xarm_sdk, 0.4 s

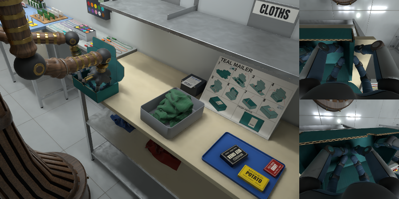R 483 -69 886, 4 37 -93, 69 66 30, 19, tips 0 -19 178, 20 0 179, 0 20 179, -20 0 179. L 483 71 892, 14 0 -99, -70 70 -11, 44, tips 0 34 174, 33 -2 175, 3 -30 177, -21 3 175. Base. Camera -184 -1101 1733, 59 53 -61, 69 -72 4
right.set_servo_cartesian([482.5, -69.4, 886.0, 162.2, -13.2, 138.2])
right.set_gripper_position(82)
right.move_thumb(0.0, -18.6, 178.1)
right.move_index(19.6, 0.1, 179.3)
right.move_middle(0.1, 19.9, 178.9)
right.move_ring(-19.7, -0.2, 179.1)
left.set_servo_cartesian([483.1, 71.2, 892.2, -173.9, 5.6, -134.3])
left.set_gripper_position(192)
left.move_thumb(0.0, 34.0, 174.2)
left.move_index(33.0, -2.4, 175.2)
left.move_middle(3.0, -29.7, 176.6)
left.move_ring(-20.8, 3.0, 175.4)
base.move(0.0, 0.0, 0.0)

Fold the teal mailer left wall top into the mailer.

right.set_servo_cartesian([481.4, -70.2, 879.4, 162.1, -13.0, 138.2])
right.set_gripper_position(140)
right.move_thumb(0.0, -32.2, 183.9)
right.move_index(19.4, 0.2, 179.3)
right.move_middle(0.2, 19.5, 178.7)
right.move_ring(-19.6, -0.2, 179.1)
left.set_servo_cartesian([481.6, 73.9, 889.9, -173.1, 4.6, -134.4])
left.set_gripper_position(105)
left.move_thumb(0.0, 30.1, 172.8)
left.move_index(18.6, 0.2, 169.1)
left.move_middle(-0.2, -10.0, 166.9)
left.move_ring(-3.7, -0.1, 166.1)
base.move(-0.1, 0.0, 0.0)
